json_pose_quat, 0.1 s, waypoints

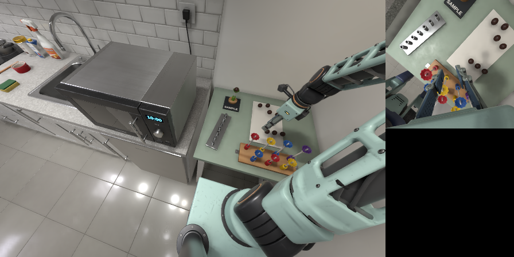R 437 -89 184, 9 13 -99, 84 -55 0, 37. Camera -13 154 722, 51 15 -85, 29 -96 0
{"arm": {"position": [0.437, -0.089, 0.184], "rotation": [0.037, -0.877, -0.474, -0.069], "gripper": 0.037}}

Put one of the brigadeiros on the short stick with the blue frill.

{"arm": {"position": [0.474, -0.117, 0.157], "rotation": [0.021, -0.868, -0.494, -0.043]}}
